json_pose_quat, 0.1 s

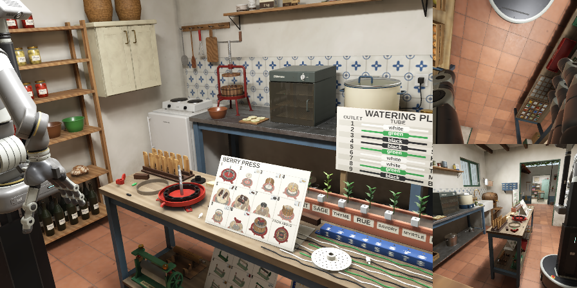R 409 -50 297, 0 0 -100, -17 99 0, 152, tips 0 -92 176, 30 90 178, 0 90 178, -30 90 178. Base. Camera 1447 -573 799, -57 77 -30, 82 57 -8
{"arm": {"position": [0.409, -0.050, 0.297], "rotation": [0.000, 0.087, -0.996, -0.001], "gripper": 0.152, "thumb": [0.000, -0.092, 0.176], "index": [0.030, 0.090, 0.178], "middle": [0.000, 0.090, 0.178], "ring": [-0.030, 0.090, 0.178]}, "base": [0.000, 0.000, 0.000]}

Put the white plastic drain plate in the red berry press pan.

{"arm": {"position": [0.410, -0.050, 0.296], "rotation": [0.002, 0.086, -0.996, -0.001]}, "base": [0.048, 0.001, 0.033]}
